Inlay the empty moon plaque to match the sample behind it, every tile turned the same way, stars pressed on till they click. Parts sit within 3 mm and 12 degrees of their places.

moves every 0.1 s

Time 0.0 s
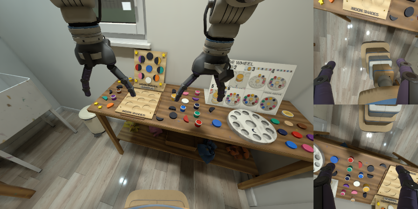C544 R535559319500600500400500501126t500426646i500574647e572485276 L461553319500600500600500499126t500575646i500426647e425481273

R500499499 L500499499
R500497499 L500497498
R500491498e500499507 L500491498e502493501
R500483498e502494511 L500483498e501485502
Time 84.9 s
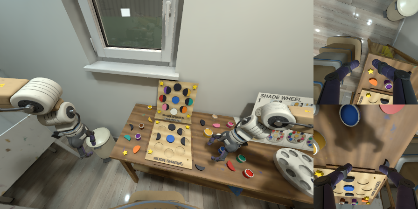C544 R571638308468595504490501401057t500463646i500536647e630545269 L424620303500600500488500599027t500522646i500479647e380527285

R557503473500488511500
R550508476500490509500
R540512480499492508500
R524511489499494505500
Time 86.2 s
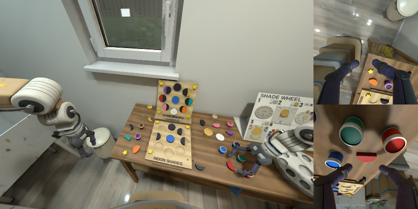C544 R597645295451587495509500400057t500463646i500536647e637547256 L424620304500600500488500599027t500522646i500479647e380527285

hold
hold
R500507498
R501516497
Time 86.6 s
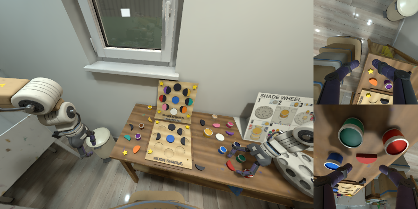C544 R598647295451587495509500400057t500463646i500536647e637547256 L424620304500600500488500599027t500522646i500479647e380527285

R501517498
R500512499t500506500i500494500
R499506499t500502500i500497500
Rt500505499i500492499
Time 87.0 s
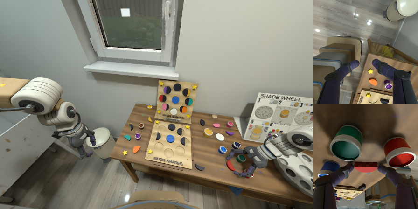C544 R598652295450587495509500400050t500466646i500533647e635550259 L424620304500600500488500599027t500522646i500479647e380527285

Rt500505500i500495500
Ri500495500
Rt500501500i500498500
Rt500503499i500492498
Rt500507498i500487497
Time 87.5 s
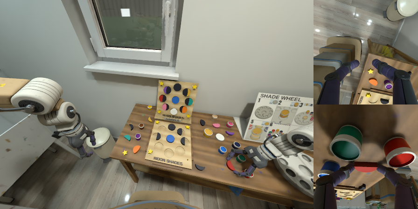C544 R598652295451587495509500400046t500468646i500530647e635550259 L424620304500600500488500599027t500522646i500479647e380527285

Rt500508498i500487497
Rt500510498i500487497
hold
Ri500487497
hold
R500494499
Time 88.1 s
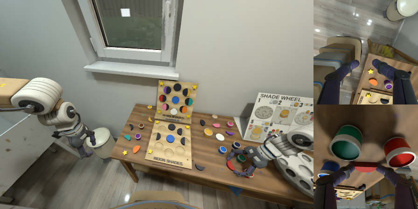C544 R598652295451587495509500400044t500469646i500529646e635550259 L424620304500600500488500599027t500522646i500479647e380527285

R498487500
R488479504500501500500
R475475508500502500500
R458479516500503500500
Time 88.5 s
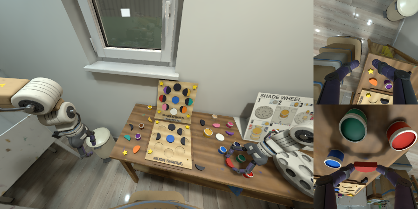C544 R593645297451587496508500400044t500469646i500529646e636547257 L424620304500600500488500599027t500522646i500479647e380527285

R445487522500505500500
R439493524500505501500
R438497524500505501500e477506537
R438498524500505500500e471506541
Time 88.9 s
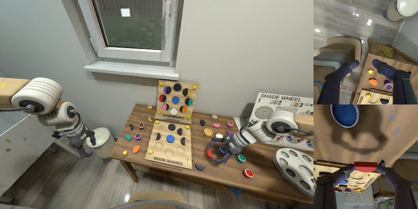C544 R571642306450587499502500400044t500469646i500529646e629549270 L424620304500600500488500599027t500522646i500479647e380527285

R439498524501505500500e467508540
R438498524501506500500e463508538
R438498524501506500500
R439498524500505500500
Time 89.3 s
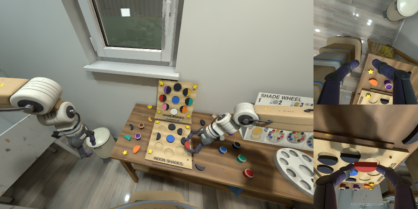C544 R541641319451587503492500400044t500469646i500529646e613552287 L424619303500600500488500599027t500522646i500479647e380527285

R440499524500505500500
R439498524501506501500
R441499523501506500500
R445500522501505500500
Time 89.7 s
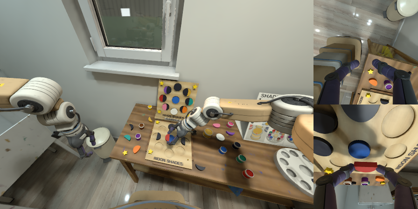C544 R517641329450587506486499401044t500469646i500529646e590556298 L424619303500600500488500599027t500522646i500479647e380527285

R456501518501504500500
R469501512501503500500
R484502506501502500500
R494501503
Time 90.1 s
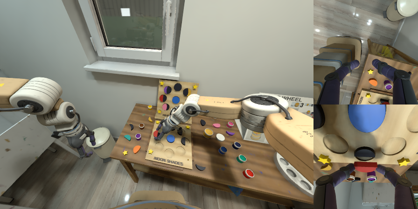C544 R499642336451587509480499402044t500469646i500529646e575558301 L425620303500600500488500599027t500522646i500479647e381527284

hold
R501499499501500500500
hold
hold
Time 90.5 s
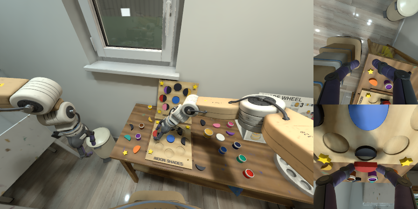C544 R499643337451587510480500402044t500469646i500529646e574558301 L425619303500600500488500599027t500522646i500479647e381527284

R502504499
R502509499501501500500
R501509499
R502506499
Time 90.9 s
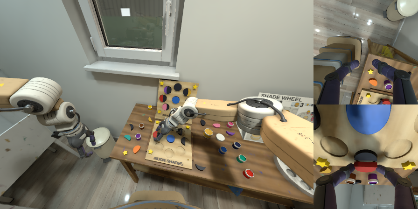C544 R499646337451587511479500402044t500469646i500529646e574560300 L425619303500600500488500599027t500522646i500479647e381527284

R503503499
R503501498
R502500498
R501500499
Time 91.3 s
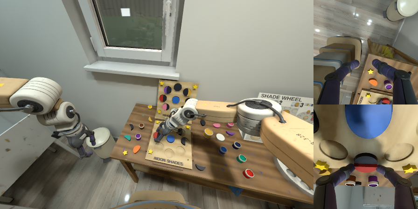C544 R499647337451587511479501402044t500469646i500529646e574561300 L425619303500600500488500599027t500522646i500479647e381527284

R501501499
R501502499t500507499i500490498
Rt500502500i500497500
Rt500499500i500501500
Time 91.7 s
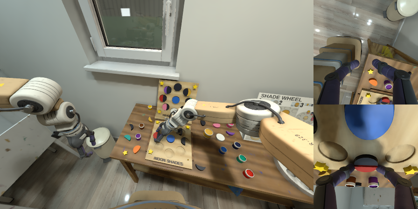C544 R499649337451587511479500402044t500469646i500529646e573562300 L425619303500600500488500599027t500522646i500479647e381527284

R501499498t500497500i500503500
Ri500503500
hold
R501499499
